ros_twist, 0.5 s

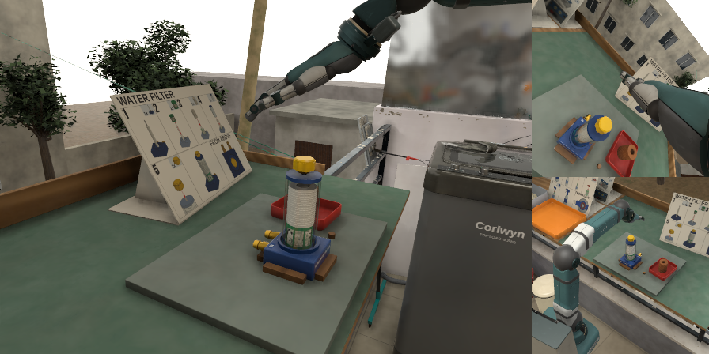R 579 -39 242, 0 0 -100, 99 -11 0, 28, tips 60 102 75, 27 140 100, 4 150 106. Base. Camera 477 495 351, 28 -90 -32, -95 -31 4

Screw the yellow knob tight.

twist: {linear: {x: 0.000, y: 0.000, z: 0.000}, angular: {x: 0.00, y: 0.00, z: 0.00}}
gripper: {position: 0.000}
thumb: {thumb_x: 0.009, thumb_y: -0.011, thumb_z: 0.009}
index: {index_x: -0.005, index_y: -0.116, index_z: 0.009}
middle: {middle_x: 0.000, middle_y: -0.129, middle_z: 0.012}
cmd_vel: {linear: {x: 0.000, y: 0.000}, angular: {z: 0.000}}
